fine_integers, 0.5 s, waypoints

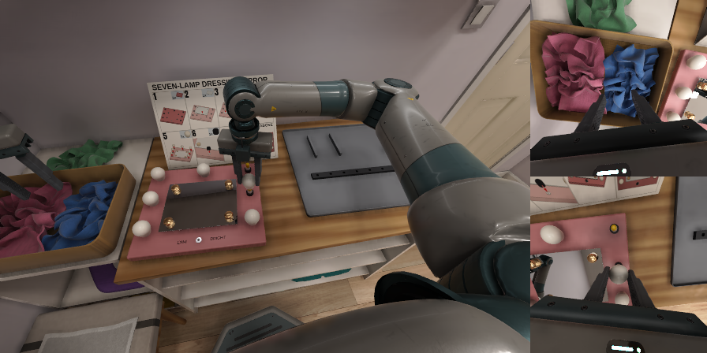R 517 -107 98, 0 0 -100, -45 -90 0, 42. L 611 413 155, 0 0 -100, 12 -99 0, 60. Base. Head -19 49. Camera 129 -24 570, 62 -21 -76, -33 -95 0
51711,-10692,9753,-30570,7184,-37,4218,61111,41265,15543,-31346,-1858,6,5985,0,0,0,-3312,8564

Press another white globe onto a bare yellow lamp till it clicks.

51751,-10699,6513,-30614,6993,-59,3226,61108,41179,15583,-31375,-1866,32,5985,1,4,0,-3305,8564
